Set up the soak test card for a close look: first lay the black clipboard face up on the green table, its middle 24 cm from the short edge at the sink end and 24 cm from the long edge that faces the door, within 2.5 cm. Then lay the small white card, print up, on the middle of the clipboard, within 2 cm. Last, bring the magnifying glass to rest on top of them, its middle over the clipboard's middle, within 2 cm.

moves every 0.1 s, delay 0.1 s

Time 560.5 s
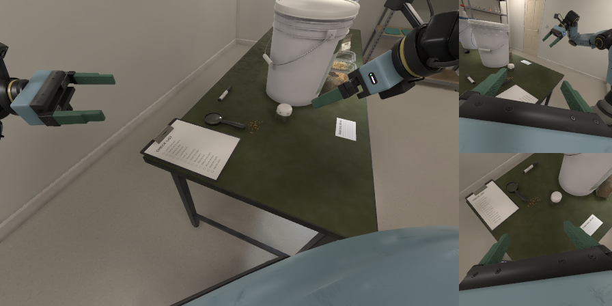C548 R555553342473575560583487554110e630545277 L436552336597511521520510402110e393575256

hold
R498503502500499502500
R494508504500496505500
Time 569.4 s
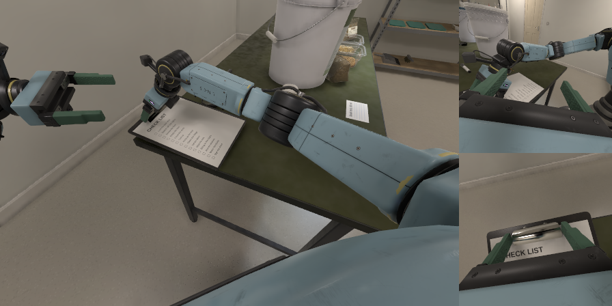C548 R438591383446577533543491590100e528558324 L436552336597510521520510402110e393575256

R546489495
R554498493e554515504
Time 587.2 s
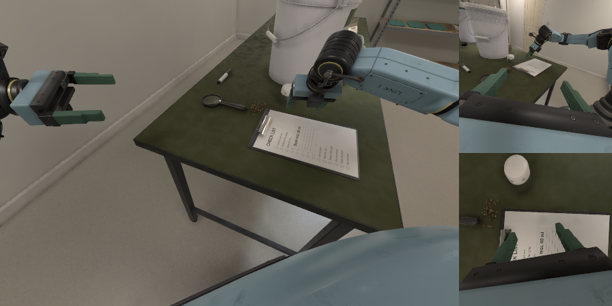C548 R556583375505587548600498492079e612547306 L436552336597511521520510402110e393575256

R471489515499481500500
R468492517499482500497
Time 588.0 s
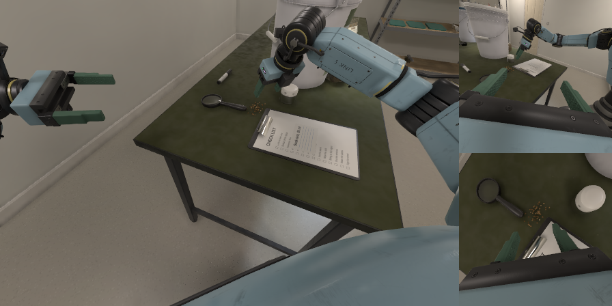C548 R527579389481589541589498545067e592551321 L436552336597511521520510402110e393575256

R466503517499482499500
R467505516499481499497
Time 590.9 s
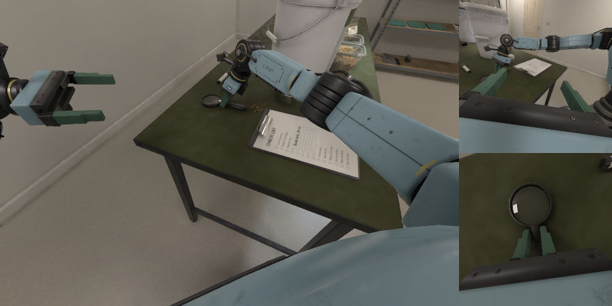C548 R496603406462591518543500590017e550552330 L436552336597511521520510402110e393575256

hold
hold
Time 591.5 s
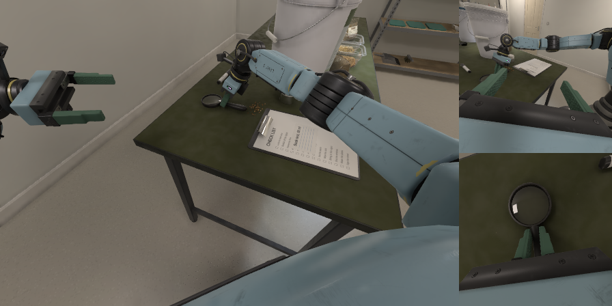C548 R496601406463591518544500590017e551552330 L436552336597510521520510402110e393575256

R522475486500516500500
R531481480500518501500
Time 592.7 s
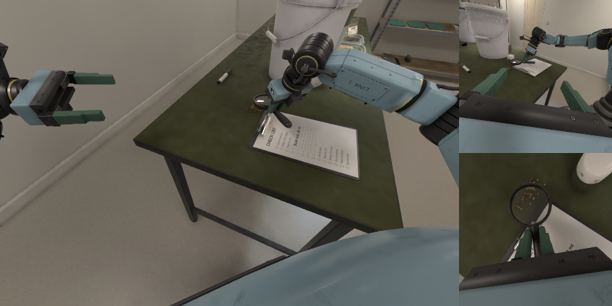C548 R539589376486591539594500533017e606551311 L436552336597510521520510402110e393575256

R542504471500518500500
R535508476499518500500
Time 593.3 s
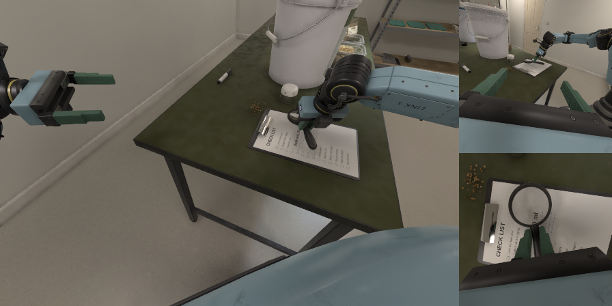C548 R560595360502591541600500495017e621544297 L436552336597511521520510402110e393575256

R502514498500502500500
R501507500
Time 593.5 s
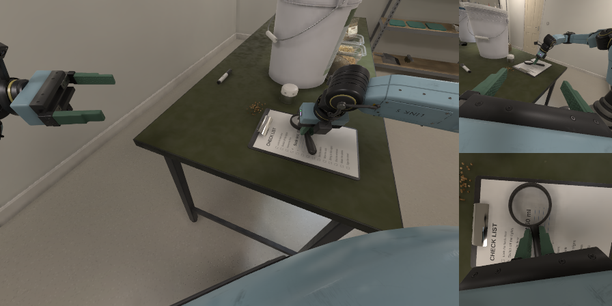C548 R562599359503591541600500491017e621544296 L436552336597511521520510402110e393575256

R500503500
R500500500
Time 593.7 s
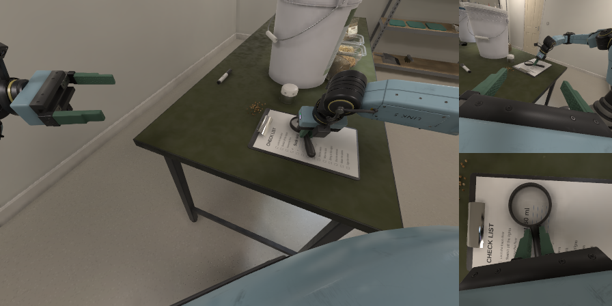C548 R562601359504591541600500490017e621544296 L436552336597511521520510402110e393575256

hold
hold
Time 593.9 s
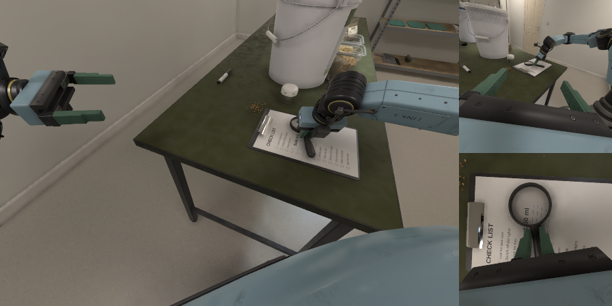C548 R562601359504591541600500490017e621545296 L436552336597511521520510402110e393575256

R500500500
R500501500500500500521
hold
R500501500
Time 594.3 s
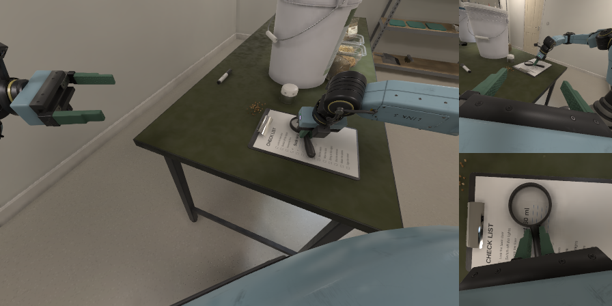C548 R562601359504591541600500490027e621545296 L436552336597511521520510402110e393575256

hold
R500499500
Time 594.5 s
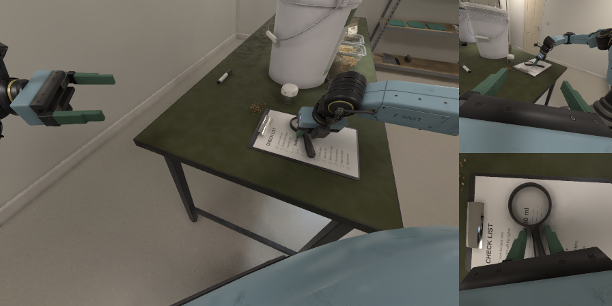C548 R562601359504591541600500490038e621545296 L436552336597511521520510402110e393575256

R500489500
R503477500500500500508
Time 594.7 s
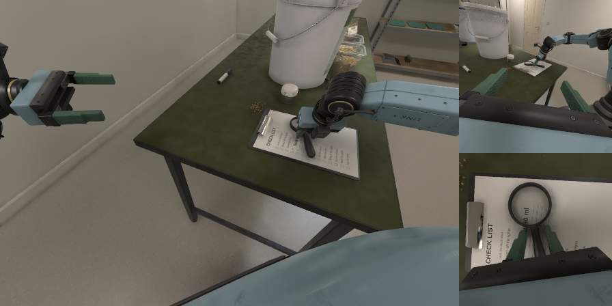C548 R562601359504591541600500490038e621545296 L436552336597511521520510402110e393575256

R511467501
R520463501500500500511
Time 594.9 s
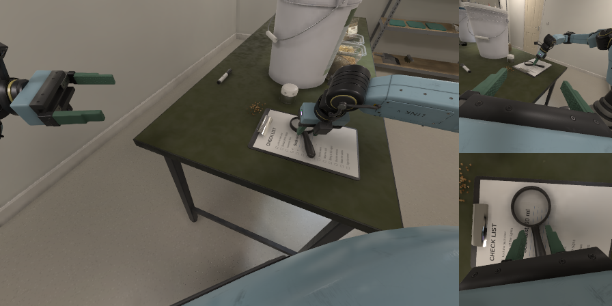C548 R563595359503591541600501490046e622541294 L436552336597511521520510402110e393575256

R528464501
R533467501500500500509
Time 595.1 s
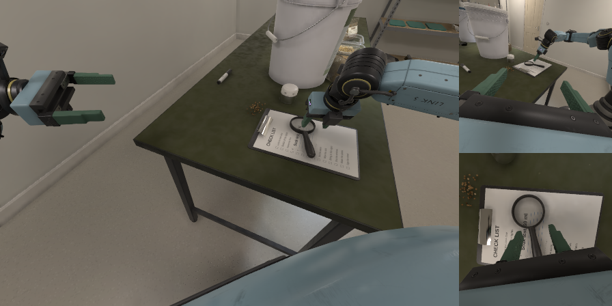C548 R566588359504591541600501490057e624539293 L436552336597511521520510402110e393575256

R533471501
R531473501500500500504
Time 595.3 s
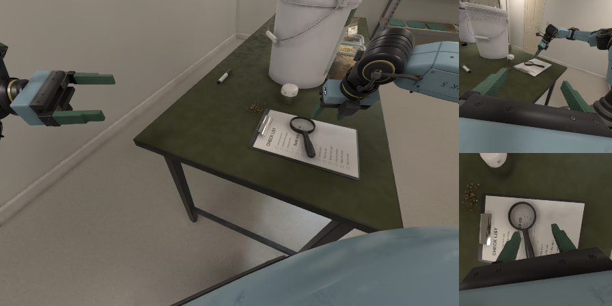C548 R575579360503591541600501490066e628531285 L436552336597510521520510402110e393575256

R523480501
R516487501
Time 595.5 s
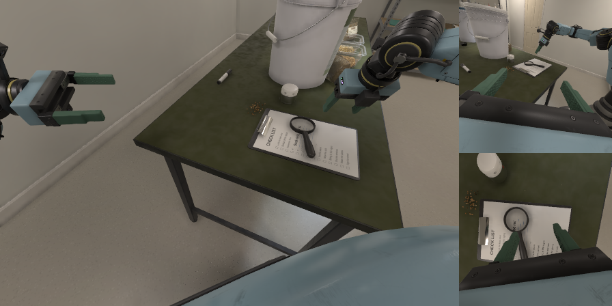C548 R581574360503591542600501490070e629527282 L436552336597510521520510402110e393575256

R508493501
hold
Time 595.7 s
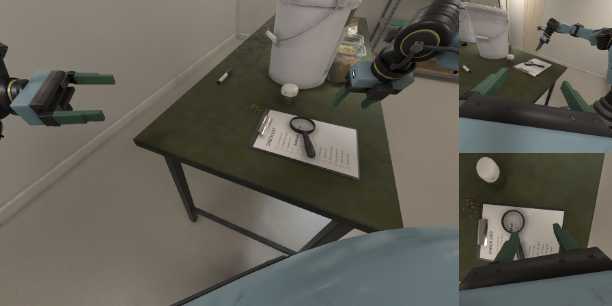C548 R583572360503591542600501490070e630526281 L436552336597510521520510402110e393575256

hold
R500501500
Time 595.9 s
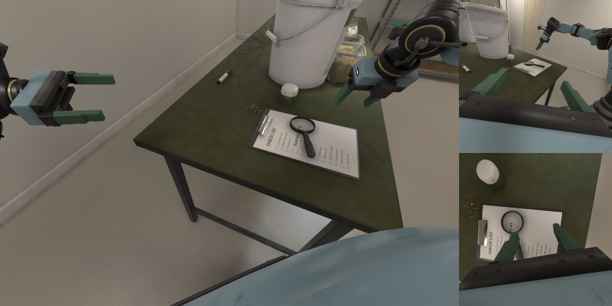C548 R584571360503591542600501490070e630526280 L436552336597511521520510402110e393575256

hold
hold
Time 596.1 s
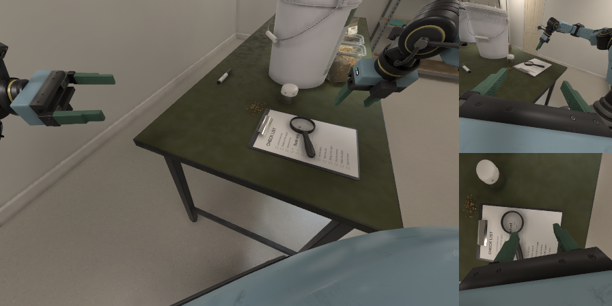C548 R584571360503591542600501490070e630526280 L436552336597511521520510402110e393575256

hold
hold
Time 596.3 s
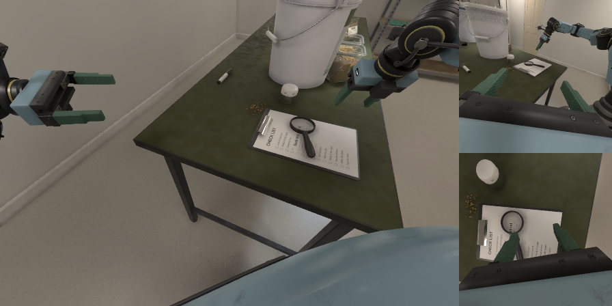C548 R584571360503591542600501490070e630526280 L436552336597511521520510402110e393575256

hold
hold
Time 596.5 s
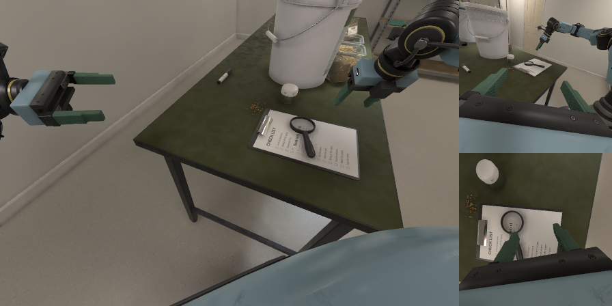C548 R584571360503591542600501490070e630526280 L436552336597511521520510402110e393575256

hold
hold
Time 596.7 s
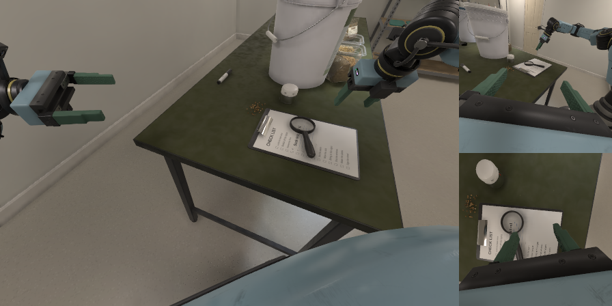C548 R584571360503591542600501490070e630526280 L436552336597511521520510402110e393575256

done
